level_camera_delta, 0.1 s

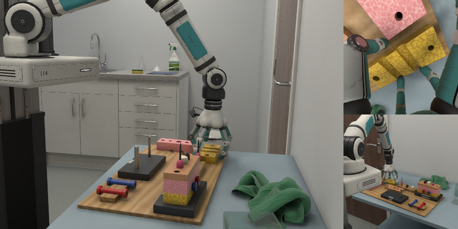R 142 359 1200, -1 100 0, 97 0 -25, 82, tips 0 -49 147, 110 -36 130, 29 40 147, -29 40 147, -110 -36 130. Camera 1170, 0 19 98, 100 -2 0

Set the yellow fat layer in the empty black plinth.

R500499500500500500495t500505500i502499498m497495500r503495500l498499498
